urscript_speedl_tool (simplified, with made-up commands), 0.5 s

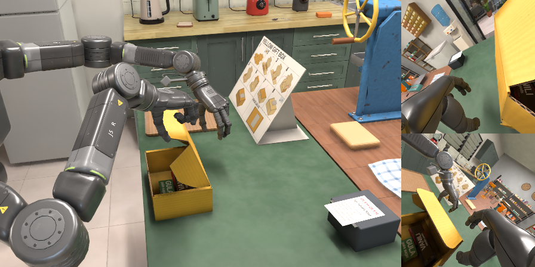R -65 427 791, 20 96 18, 71 -27 65, 60, tips 15 9 125, 24 84 125, 6 85 125, -10 40 66, -21 39 60. L 21 555 1000, 7 100 -6, -68 10 73, 60, tips 15 -10 124, 24 -84 125, 6 -84 125, -10 -41 66, -21 -39 59. Base. Camera 688, -1 49 87, 100 3 0

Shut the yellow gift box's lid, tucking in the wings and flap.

right: speedl(in_tool([-0.040, -0.030, 0.011, -0.47, -0.08, 0.07]), a=5)
right: rq_move(97)
right: set_thumb([0.000, 0.000, 0.000])
right: set_index([0.000, 0.000, 0.000])
right: set_middle([0.000, 0.000, 0.000])
right: set_ring([0.000, 0.000, 0.000])
right: set_little([0.000, 0.000, 0.000])
left: speedl(in_tool([0.037, 0.166, -0.096, 0.50, -0.14, -0.49]), a=5)
left: rq_move(95)
left: set_thumb([0.000, 0.000, 0.000])
left: set_index([0.000, 0.000, 0.000])
left: set_middle([0.000, 0.000, 0.000])
left: set_ring([0.000, 0.000, 0.000])
left: set_little([0.000, 0.000, 0.000])
set_base([0.000, 0.000, 0.000])
